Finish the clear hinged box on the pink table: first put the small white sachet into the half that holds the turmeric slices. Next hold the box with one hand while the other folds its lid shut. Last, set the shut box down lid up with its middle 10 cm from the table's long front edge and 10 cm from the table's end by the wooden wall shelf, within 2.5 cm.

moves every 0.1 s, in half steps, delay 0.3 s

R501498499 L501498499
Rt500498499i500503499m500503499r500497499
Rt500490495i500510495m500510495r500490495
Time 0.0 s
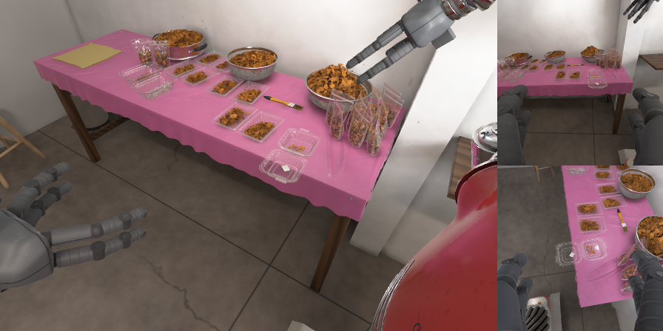C543 R565563402454576545564494576126t518426647i518574647m482574647r482426647e670541365 L444581318544527585587511452126t518574647i518426647m482426647r482574647e456618219

Rt500481488i500520489m500520489r500480489
Rt500477483i500524484m500524484r500476484
Rt500482485i500519486m500519486r500481486
Rt500492492
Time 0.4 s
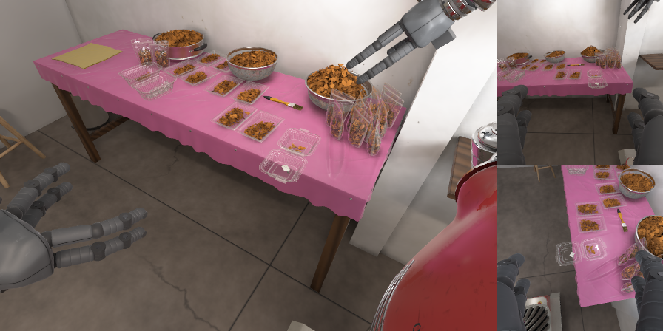C543 R565563401454576545564494576126t518416641i518584642m482584642r482416642e670541365 L444581318544527585587511451126t518574647i518426647m482426647r482574647e456618218

hold
hold
R499500501i500499500m500499500r500501500
R488512513t500504503i500495503m500495503r500505503
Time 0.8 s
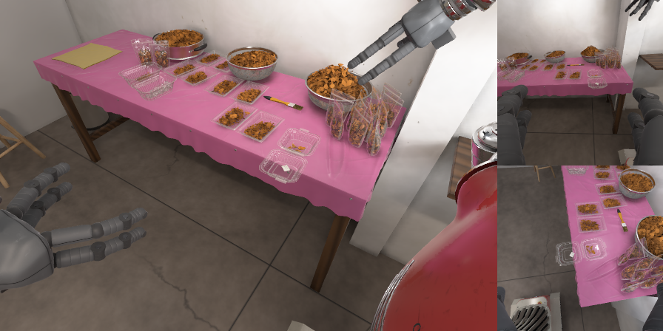C543 R565563401454576545564494576126t518399627i518602629m482602629r482398629e670541365 L444581318544527585587511451126t518574647i518426647m482426647r482574647e456618218

R474526528t500507506i500492504m500492504r500508504
R459540541500502500500t500510509i500491506m500491506r500509506
R449550551t500511509i500490507m500490507r500510507
R447554554t500511508i500490507m500490507r500510507
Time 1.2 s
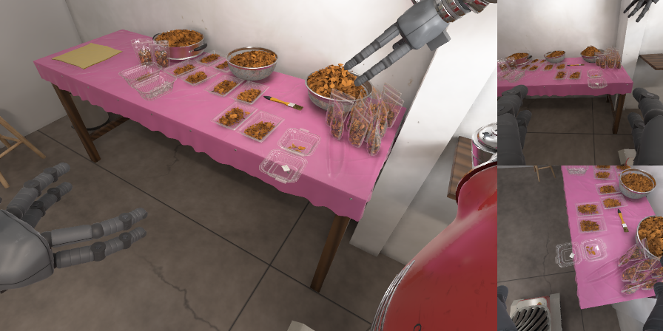C543 R562566404454576545564494576126t518403630i518595633m482595633r482405633e668540369 L444581318544527585587511452126t518574647i518426647m482426647r482574647e456618218

R445556556501502501500t500511507i500489507m500489507r500511507
R445558553t500511507i500489507m500489507r500511507
R445560553500504500500t500509506i500488506m500488506r500512506
R446564546499510501500t500508504i500488504m500488504r500512504
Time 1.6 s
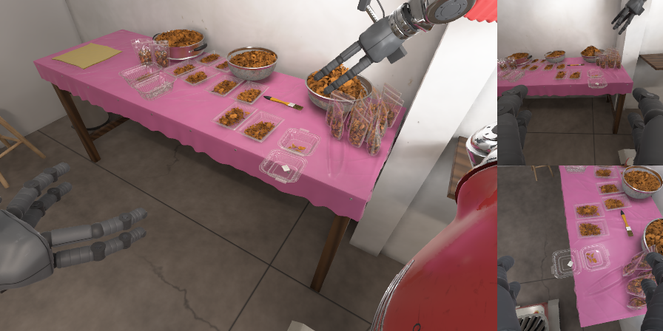C543 R550578416454577545565494575126t518417641i518584641m482584641r482416641e658540383 L444581318544527585587511452126t518574647i518426647m482426647r482574647e456618218

R447568536500518503500t500508502i500489502m500489502r500511502e435586579
R455566521500522503500t500507500i500490500m500490500r500510500e433612572
R462564511499526501500t500506500i500490500m500490500r500510500
R466566504497530503500t500505499i500490499m500490499r500510499
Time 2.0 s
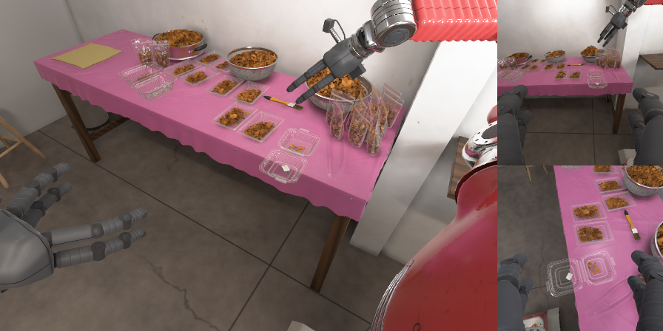C543 R538593426458577548571495570124t518429647i518569647m482569647r482431647e645553400 L444581318544527585587511452126t518574647i518426647m482426647r482574647e456618218

R469568498497532503500t500507500i500490500m500490500r500510500 L500498500
R471564492497534500500t500509500i500490500m500490500r500510500
R471562490497534500500t500509500i500489500m500489500r500511500
R476556491499530501500t500509499i500489500m500489500r500511500
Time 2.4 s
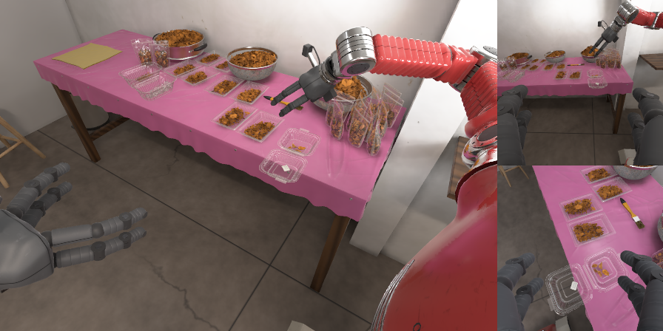C543 R530608428467578554584498554102t518437647i518556646m482556646r482444646e628581409 L444581319544527585587511452126t518574647i518426647m482426647r482574647e456618218

R481542494499522501500t500508499i500489500m500489500r500511500e455544499
R489526495499514501500t500509500i500489500m500489500r500511500e470524500
R497506497500506500500t500509500i500489500m500489500r500511500
R501500499t500509500i500488500m500488500r500512500
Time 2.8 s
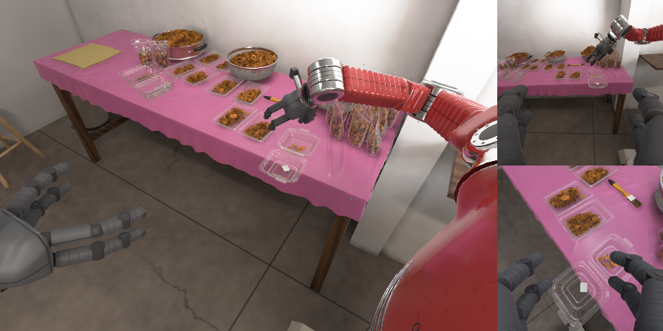C543 R525621426479579558594500534077t518449646i518543647m482543647r482457647e614598410 L444581319544527585587511452126t518574647i518426647m482426647r482574647e456618219

Rt500509500i500488500m500488500r500512500
Rt500509500i500488500m500488500r500512500
Rt500510500i500488500m500488500r500512500
R501496499t500511500i500495500m500495500r500505500
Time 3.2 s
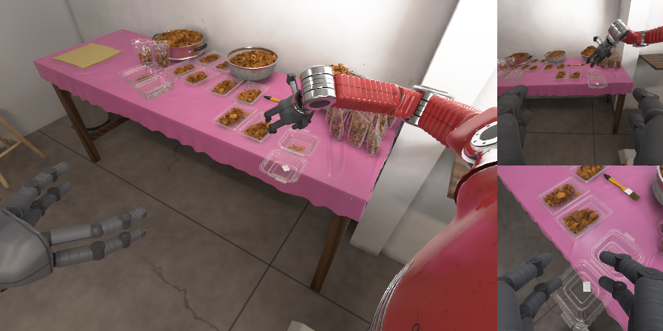C543 R524622426481579558595500531052t518461646i518529647m482529647r482471647e612599410 L444581318544527585587511451126t518574647i518426647m482426647r482574647e455618219

R501494499t500511500i500495500m500495500r500505500
Rt500511500
R501496499t500502500
Rt500507497i500486495m500486495r500514495
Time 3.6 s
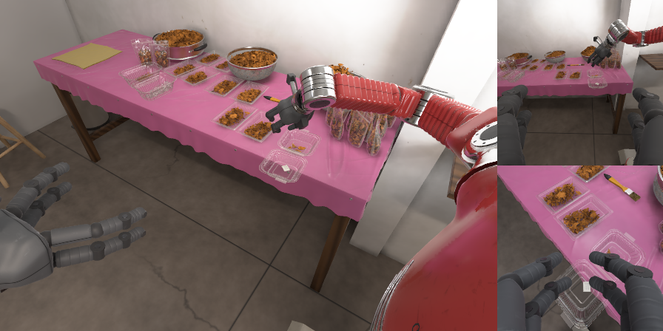C543 R524622426481579558595500531028t518475647i518519647m482519647r482481647e612599410 L444581318544527585587511451126t518574647i518426647m482426647r482574647e455618219

Rt500502500i500499500m500499500r500501500
R501500499t500503501 L501498499
R501510499t500500502i500505502m500505502r500495502e496534493 L501508499e498506493
R500526500t500502501i500503501m500503501r500497501e487574485 L500526500e495520487
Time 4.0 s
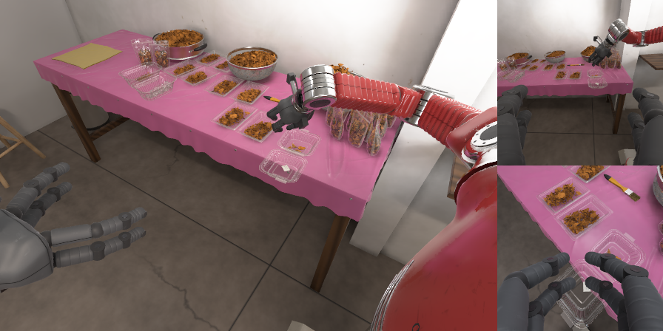C543 R524622426481579558595500531012t518482645i518510645m482510645r482490645e612599410 L444581318544527585587511451126t518574647i518426647m482426647r482574647e455618219

R500542500t500501500e482598481 L499542501e494534486
R500548500e481606477 L499550501e494542486
R503548500e478606474 L501548499e494544489
R503544500e477598475 L503542497500500500500e494544492
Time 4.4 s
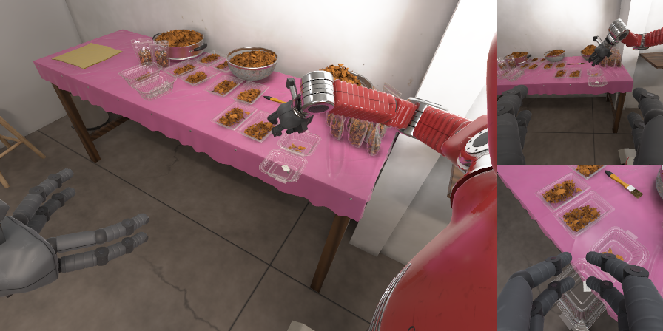C543 R524628426481579558595500532016t518483647i518516647m482516647r482484647e610612407 L443587319544527585587511451126t518574647i518426647m482426647r482574647e455622216

R501540499e477590478 L501540499e494542495
R501536499e483568489 L503538500e493540496
R501530499e492546503 L503528500e490536496
R501516499e493528510 L503514497e489528498
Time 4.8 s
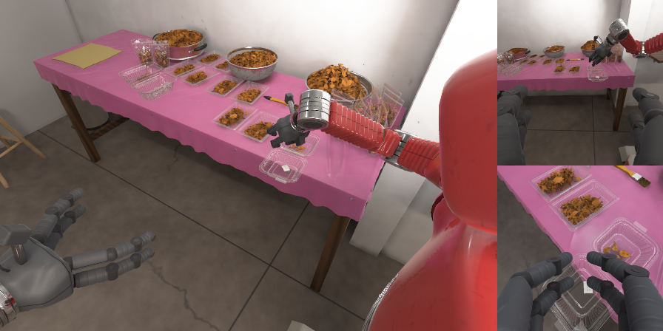C543 R524639426481579558595500532017t518483647i518516647m482516647r482484647e605634402 L443598319544527585587511452126t518574647i518426647m482426647r482574647e453632215

L503502497e493512499
Le499500499
hold
hold
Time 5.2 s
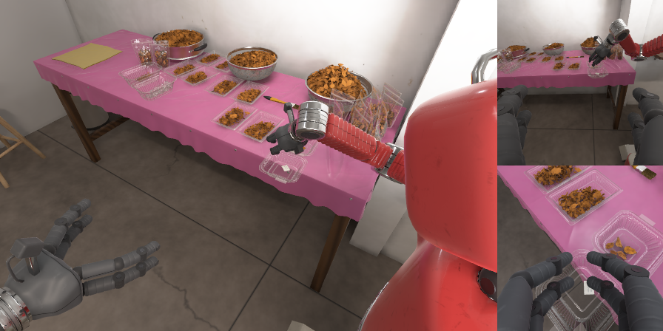C543 R524644426481579558595500531017t518483647i518516647m482516647r482484647e604641403 L444602319544527585587510452126t518574647i518426647m482426647r482574647e451638214

hold
R513514495
R522532494500502500500
R524548492
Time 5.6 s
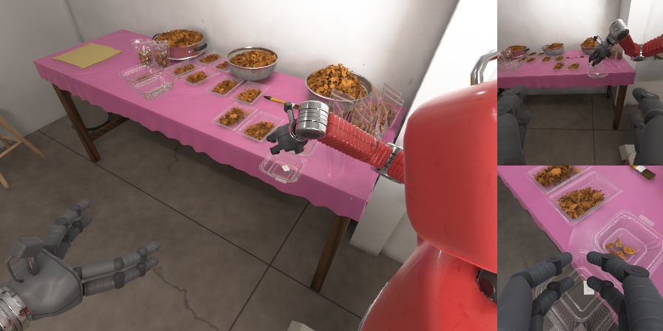C543 R524643426481579558595500531017t518483647i518516647m482516647r482484647e604641403 L444602319544527585587511451126t518574647i518426647m482426647r482574647e451637214

R517556494
R511548497e535508483
R504534498
R501516499
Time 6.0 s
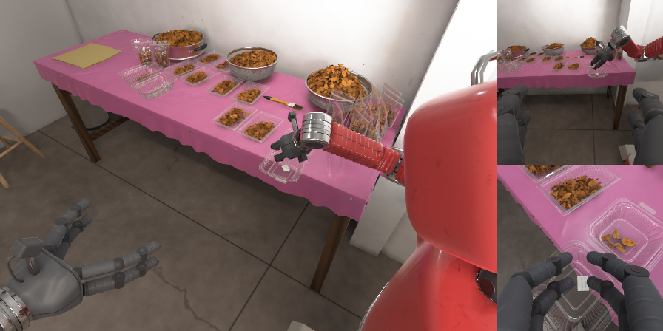C543 R529654425481579559595500531017t518483647i518516647m482516647r482484647e612644398 L444602318544527585587511451126t518574647i518426647m482426647r482574647e451637214

R501504499
hold
hold
hold
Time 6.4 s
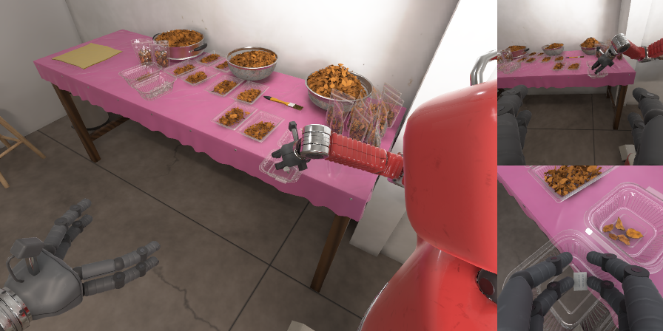C543 R529658425481579559595500531017t518483647i518516647m482516647r482484647e615645397 L444602318544527585587511451126t518574647i518426647m482426647r482574647e451637214

R500500500
R500502500
R501504499
R501502499
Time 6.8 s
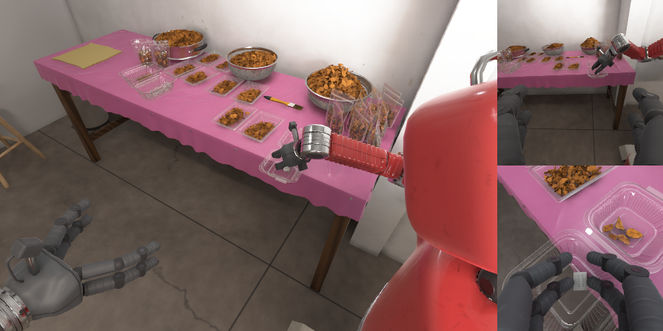C543 R529659425481579559595500531017t518483647i518516647m482516647r482484647e615645397 L444602318544527585587511451126t518574647i518426647m482426647r482574647e451637214

R501502499
R500504500
R501498499
hold
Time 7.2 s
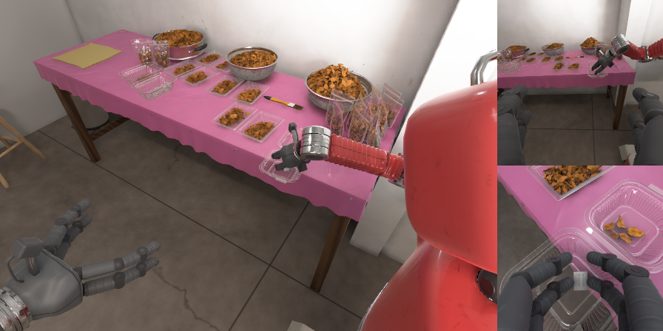C543 R529660425481579559595500531017t518483647i518516647m482516647r482484647e615645397 L444602318544527585587511451126t518574647i518426647m482426647r482574647e451637214

hold
hold
hold
hold
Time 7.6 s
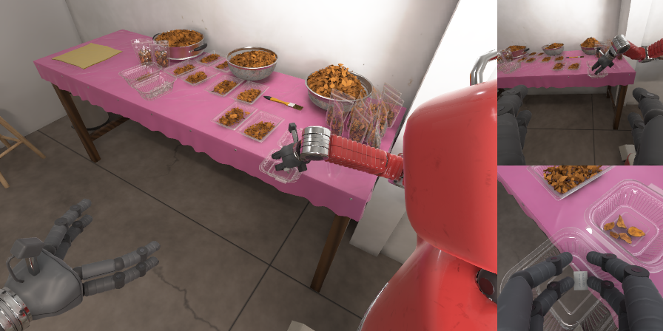C543 R529660425481579559595500531017t518483647i518516647m482516647r482484647e615645397 L444602318544527585587511451126t518574647i518426647m482426647r482574647e451637214

Rt500502500i500498500m500498500r500502500
Rt500505500i500495500m500495500r500505500
Rt500505500i500495500m500495500
Rt500505500i500494500m500495500r500506500
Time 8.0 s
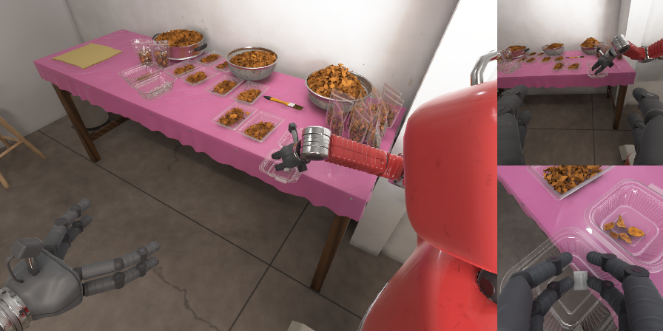C543 R529660425481579559595500531016t518484647i518516647m482516647r482484647e615645397 L444602318544527585587511451126t518574647i518426647m482426647r482574647e451637214

Rt500505500i500494500m500494500r500506500
Rt500505500i500494500m500494500r500506500
R500498500t500505500i500495500m500499500r500501499
Rt500502499i500496498m500494497r500507497
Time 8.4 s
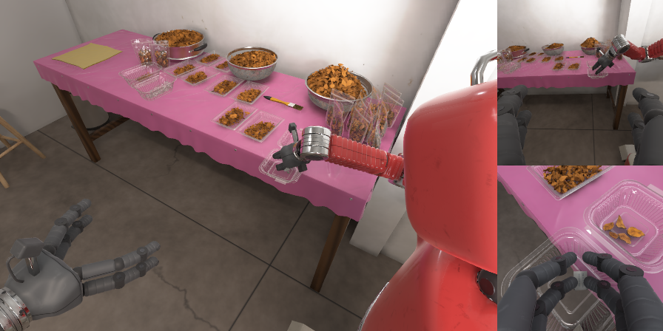C543 R529660425481579559595500531003t518490647i518509647m482512647r482489648e615645397 L444602318544527585587511451126t518574647i518426647m482426647r482574647e451637214

Rt500503497i500494496m500491495r500510495
Rt500502498i500496497m500493497r500508497
hold
hold
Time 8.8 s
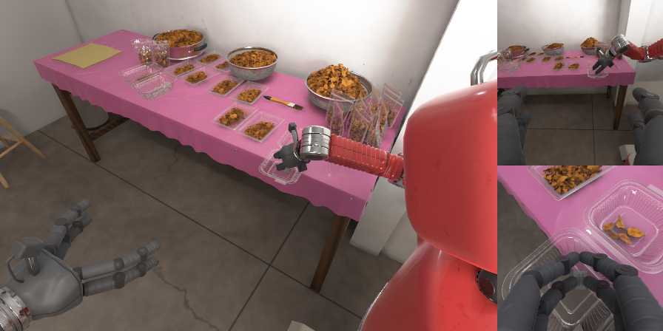C543 R529660425482579559595500531000t518493646i518506646m482511647r482489648e615645397 L444602318544527585587511451126t518574647i518426647m482426647r482574647e451637214

R501482501
R501466501
R501448501500496500500
R504442504499490499500
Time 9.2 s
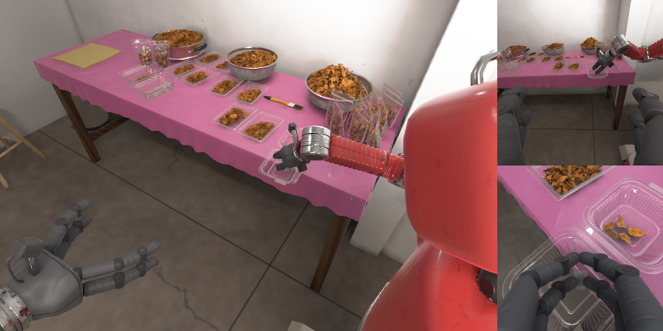C543 R529659425482579558595500531000t518493646i518506646m482511647r482489648e615645397 L444602318544527585587511451126t518574647i518426647m482426647r482574647e451637214

R506460511496480496500
R509482517493470493500e536466512
R511496518494466492500
R511498518494464492500
